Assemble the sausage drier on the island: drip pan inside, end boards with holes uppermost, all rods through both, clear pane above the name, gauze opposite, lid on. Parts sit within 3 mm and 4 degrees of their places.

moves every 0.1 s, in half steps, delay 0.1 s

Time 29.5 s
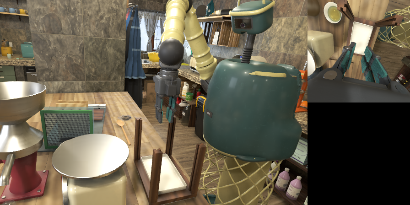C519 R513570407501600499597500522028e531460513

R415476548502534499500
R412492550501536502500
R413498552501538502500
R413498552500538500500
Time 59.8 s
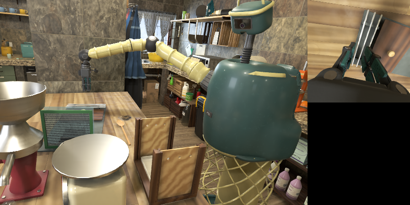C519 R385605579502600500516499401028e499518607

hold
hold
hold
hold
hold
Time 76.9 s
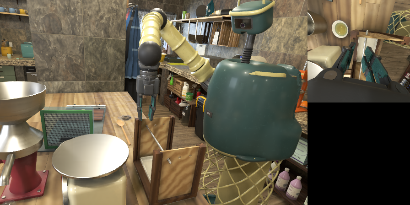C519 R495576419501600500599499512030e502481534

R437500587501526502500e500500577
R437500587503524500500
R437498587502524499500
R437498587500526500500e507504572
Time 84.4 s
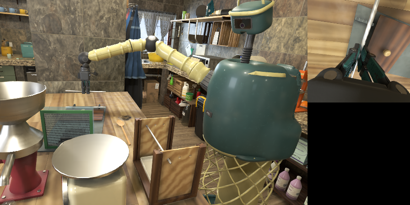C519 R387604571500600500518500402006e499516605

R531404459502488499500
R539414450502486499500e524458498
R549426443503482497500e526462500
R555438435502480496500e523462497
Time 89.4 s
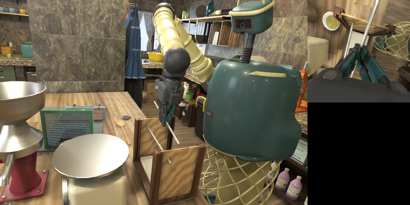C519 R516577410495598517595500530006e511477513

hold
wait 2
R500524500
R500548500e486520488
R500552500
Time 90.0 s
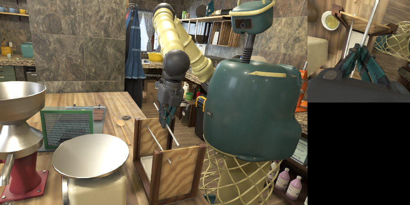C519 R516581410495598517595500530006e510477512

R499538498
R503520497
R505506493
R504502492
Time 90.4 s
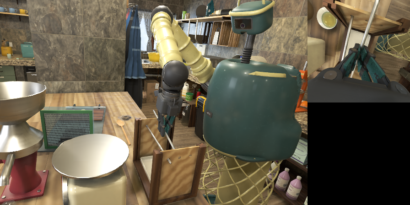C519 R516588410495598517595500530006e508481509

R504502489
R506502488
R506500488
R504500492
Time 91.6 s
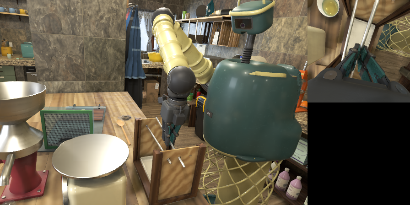C519 R520590397495599516595499532006e509484498

R500508500489500496500
R498508501490500498500
R500508500490500498500
R500508500489500496500
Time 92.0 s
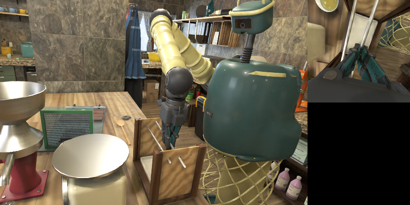C519 R520592397498600508595499532006e507485501

R500508503489500496500
R500508503490500498500
R499504506
R498500510499500498500
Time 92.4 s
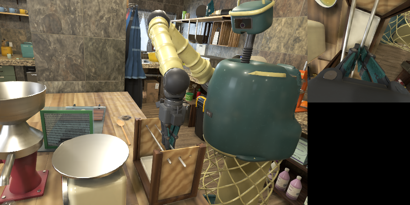C519 R520594397500600501595500532006e504486505

R496500511
R496500511
R498500507
hold
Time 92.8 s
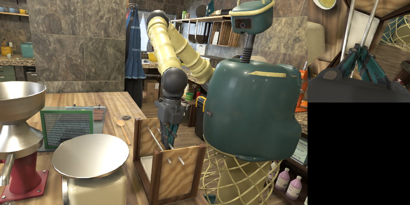C519 R519594399501600500595499532006e503486508

hold
hold
hold
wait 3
R496498514e493504513
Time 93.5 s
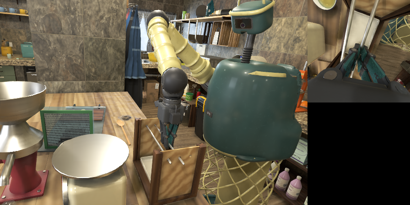C519 R519594399501600501595499532006e503486508

R490498523
R494500518
hold
hold
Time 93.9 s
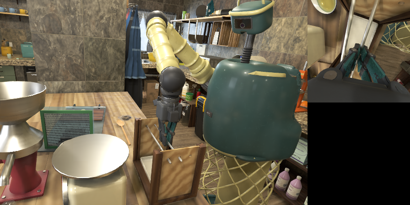C519 R517594403501600500595499532006e502486511

hold
hold
hold
R500500500500500500523
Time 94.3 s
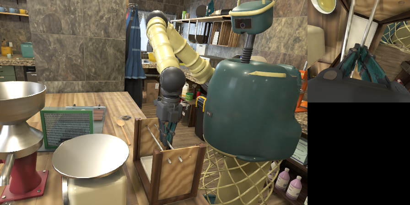C519 R518594403501600501595499532006e502486511

hold
hold
hold
R500486500
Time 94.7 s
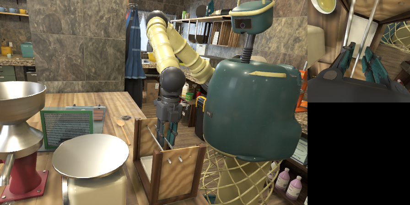C519 R518594403501600501595499532030e502486511

R502450499
R500422503e514474524
R493418511500504500500e512476534
R480432523500508500500e507480543
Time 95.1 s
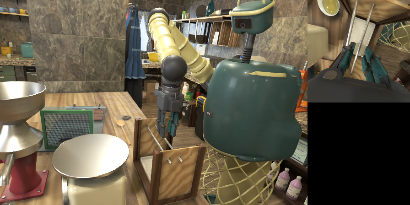C519 R517582403500600500595499532030e504483514

R462458546500514497500
R449480567499518496500
R439492580497522497500e486500588
R433498585497524497500e486506594
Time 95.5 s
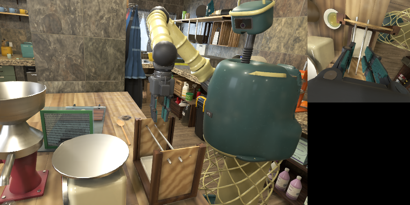C519 R508574415502600499598498521030e505479528

R433500585499526496500e490508593
R433500585499526496500e493508590
R433500585499524496500e496510588
R433500585497524497500e499512585
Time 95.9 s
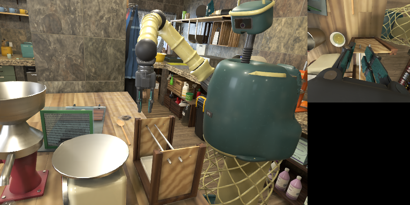C519 R494574434505600497600495501030e502481549

R433500585497526497500e504514584
R433498585499526496500e506514580
R433498585499526496500e506516577
R433498582499524496500e508518573
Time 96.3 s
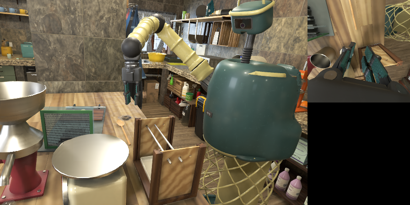C519 R479574453507599493598491482030e503484568

R433500585500524497500e510520569
R433500585500526497500e511520568
R434500584497526497500e511520565
R433500585497524497500e512522562
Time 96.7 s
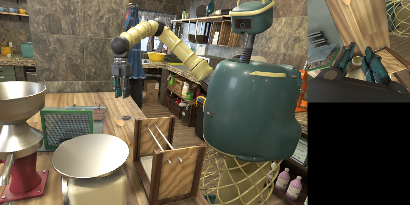C519 R464574473509599490592488463030e505489584

R433498585500524497500e512522557
R431498584500526497500e513522551
R431500584497526497500e512522547
R433500585497524497500e511522545
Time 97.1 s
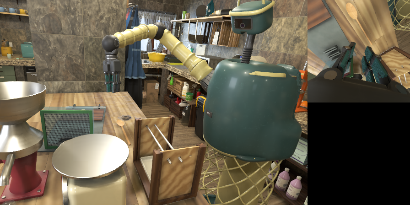C519 R449574492510599486583485447030e508495598

R434498584500524497500e509520539
R433500582500526497500e508520535
R433500582497526497500e508522532
R433498582497524497500e507520528
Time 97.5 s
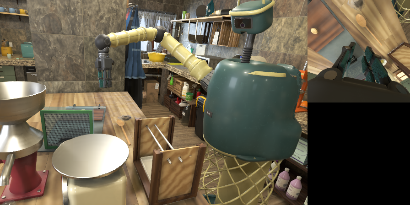C519 R434574511510598483571481432030e510500607

R433498585500524497500e503520523
R433500582500526497500
R433502582497526497500
R433500582497524497500
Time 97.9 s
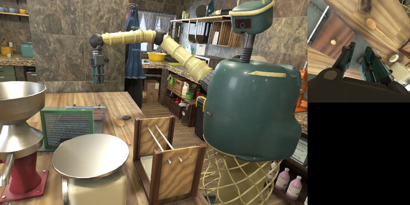C519 R419574530509597479556478420030e511504613

R433498585500524497500e492520506
R431500584500526497500e490522503
R433506582499526498500e486520498
R434516581497524497500e483524495
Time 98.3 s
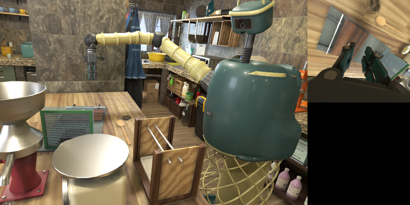C519 R404575550508597476539475411030e509509614

R436530577499524498500e477530493
R441550570500522497500e477536493
R451570560500518497500e475542494
R462584546500514500500e478542498
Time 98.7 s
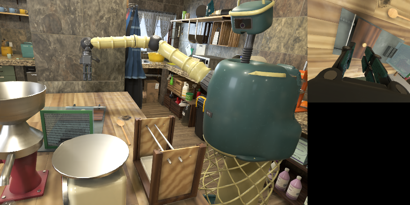C519 R391583567506596473522472406030e504516613

R474594531500510500500e480546501
R485590517500506500500
R493574503
R499548498
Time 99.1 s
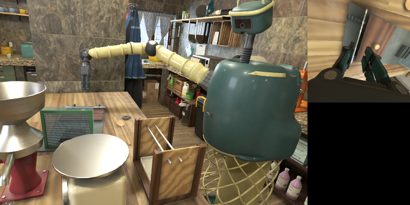C519 R385603574506596472516472405030e499526612

R502520496
hold
hold
hold
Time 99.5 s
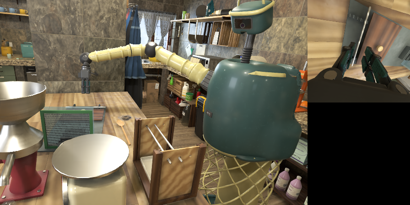C519 R385607573505596473516472405030e499528612

hold
R502498499
R503496497
hold
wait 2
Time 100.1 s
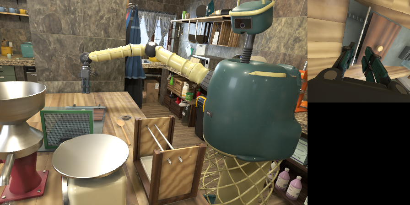C519 R386607573505596473516472405030e499528613

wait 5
R502526490500500500486
R505554481
R504572476
R504574476e487530497
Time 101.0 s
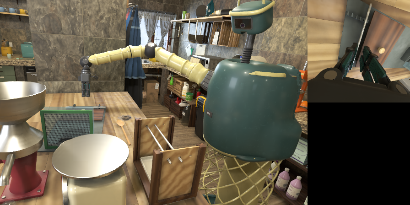C519 R386615571505596472516472405016e498529612

R505568478e489532499
R506560482
R503548485
R503532487
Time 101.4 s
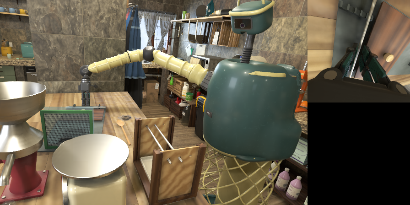C519 R387630567505596473516472405016e495535611

R502516493
hold
R502498499
hold
R502498499500500500484
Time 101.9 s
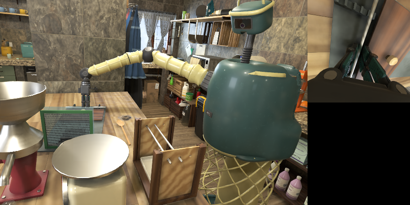C519 R387633565505596472516472405016e494537610

hold
hold
hold
hold
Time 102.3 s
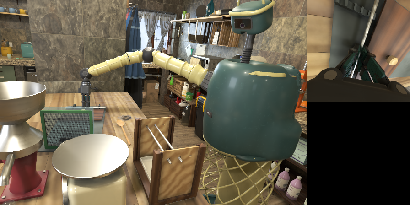C519 R387633565505596472516472405007e494537610

hold
R502462499
R502424499
R503400497e517460505
R505394496e517460505
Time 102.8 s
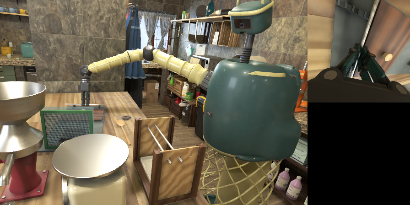C519 R387625565505596472516472405007e496533611

R505394493502498499500e518456501
R510394490502496499500e517456499
R518396481503494500500e520456499
R526398471503492500500
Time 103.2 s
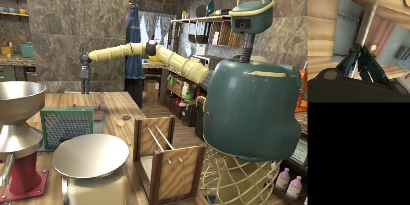C519 R388602564505596473517472405007e500524612

R534406462503488500500
R542414453503484500500
R552426443503482500500
R558436438503480500500e521464501
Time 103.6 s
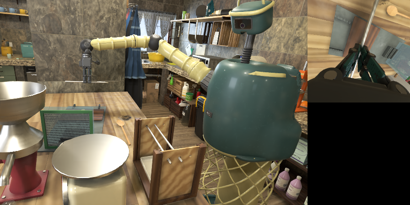C519 R395582557506597475525475407007e505513611

R564448430504478502500e520470502
R568462425504476502500e517470499
R569474424504474502500e513472494
R571484422504474502500e511474491
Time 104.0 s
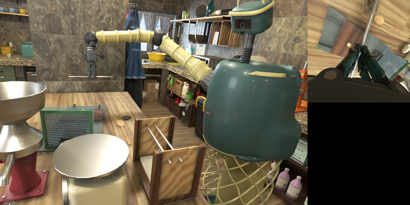C519 R408570542508598480541478411007e510505611

R574492420504474499500e507478487
R572496421504474499500e503480485
R571500419504474502500e502478480
R573502418504474502500e501478479
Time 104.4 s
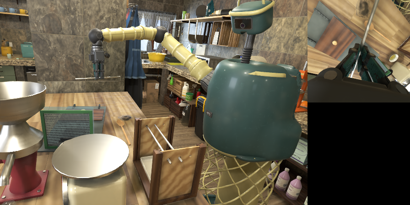C519 R424568525510598485558482420007e512500609

R574500420504474502500e500478474
R572498421504474502500e497476471
R572500421504474502500e495476465
R572500421504474502500e494476461
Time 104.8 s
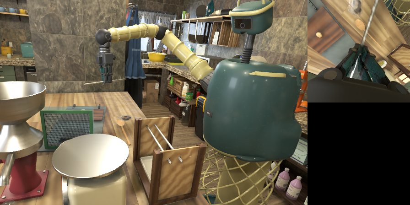C519 R440568507510599491573486433007e512494603

R572500421504474502500e495478458
R572500421504474502500e492476452
R572500421503474500500e493476449
R572500421503474500500e492476445
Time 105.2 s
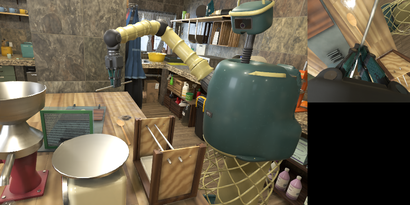C519 R455568490509600497585490448007e511488594

R572500421504476502500e492478442
R571500422504476502500e491478438
R571498422504474502500e493478434
R572498421504474502500e495478430
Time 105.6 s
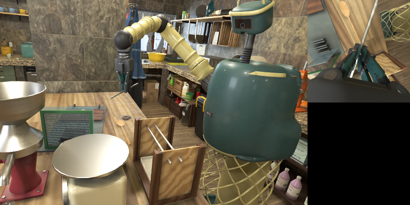C519 R471568472508600502594493465007e509483581

R571500422504474502500e496480428
R571500422504474502500e498480424
R571500422504476502500e498482422
R571500422504476502500e502484419
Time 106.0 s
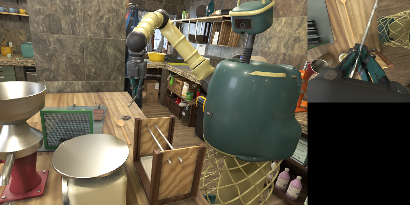C519 R487568455505600507599496485007e508478564

R571500422504474502500e503486418
R572500421504474502500e506488415
R572500421504474502500e509488413
R572500424504474502500e512490413
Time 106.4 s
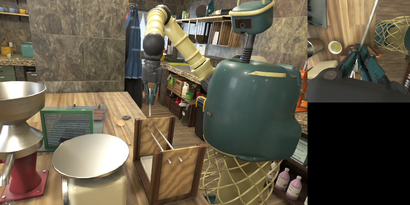C519 R502568437501599512600498504007e509474545

R571498422504476502500e515494413
R569500424504476502500e515498413
R559510437503478500500
R545520451501484502500
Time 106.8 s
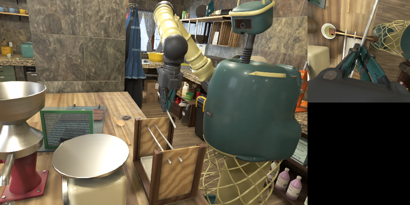C519 R518568420497599516597499524007e512472525

R527532470500490500500
R514538486500494500500
R505526496
hold
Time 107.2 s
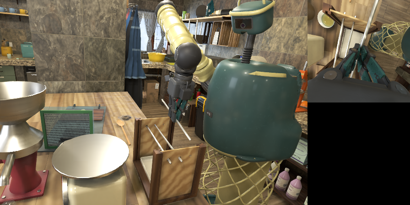C519 R525574412495598517595499532007e513474514

hold
hold
hold
R497502500
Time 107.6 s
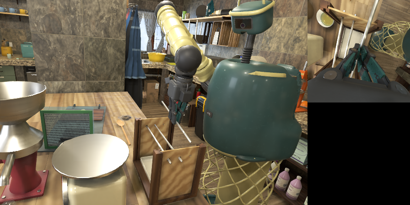C519 R525575412495599516595499532007e513474514

hold
hold
hold
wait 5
R500524503e489512496
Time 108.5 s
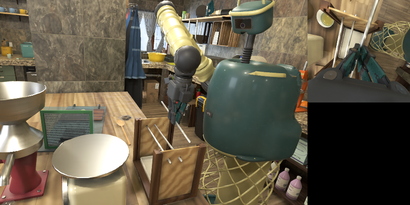C519 R525575412495599516595499532007e513474514

R498548504e484520490
R498552501e486518486
R500540500
R503522497
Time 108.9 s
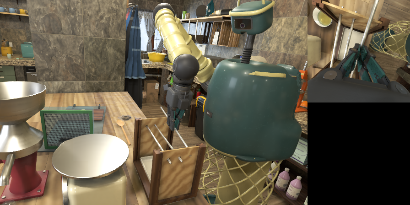C519 R524583413495599516595499532007e510477512

R503506495
R504500492
R504500489
R506502488
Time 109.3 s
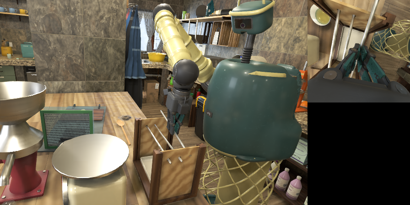C519 R525586412495599516595499532007e510478510

R506502488
R504500492
hold
hold
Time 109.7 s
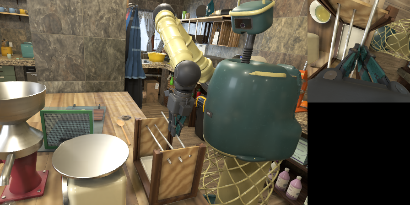C519 R526587409495599516595499532007e511478508

R506504482
R514508463
R516508456e506512459
R513506462e504514466
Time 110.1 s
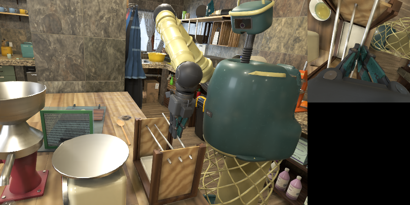C519 R527588406495599516595499532007e512479503

R508506475497500500500e501510479
R504506489494500499500
R502506496493500498500
R500508500492500496500
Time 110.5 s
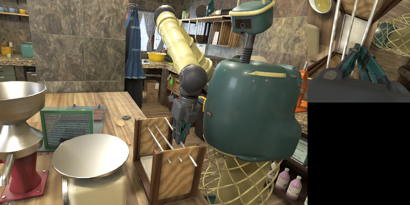C519 R529589400495599515595500533007e512481499

R498508501489500496500
R500508503490500498500
R500506503492502496500
R500506500492502496500
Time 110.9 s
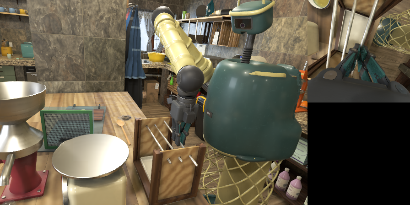C519 R529591400498600508594500533007e509482502

R498508501490500498500
R500506503492500496500
R498502507496500498500
R498502510
